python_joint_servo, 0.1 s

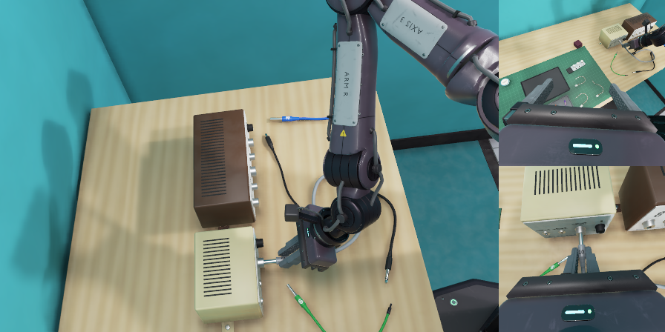R joints 56 103 -109 133 -8 -54 -56, 320 -442 858, 46 -41 -79, -66 -76 0, 14. L joints 79 56 -59 114 -66 15 -100, 488 63 1146, 20 -71 -67, -96 -28 0, 110. Torso joints 753. Camera 580 -122 1787, -32 -47 -82, -71 70 -12
right.servo_j([0.981, 1.804, -1.906, 2.319, -0.139, -0.950, -0.979])
right.gripper.move(0.014)
left.servo_j([1.376, 0.981, -1.023, 1.997, -1.149, 0.270, -1.742])
left.gripper.move(0.110)
torso.move(0.753)

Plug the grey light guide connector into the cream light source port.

right.servo_j([0.989, 1.803, -1.897, 2.307, -0.165, -0.940, -0.963])
right.gripper.move(0.000)
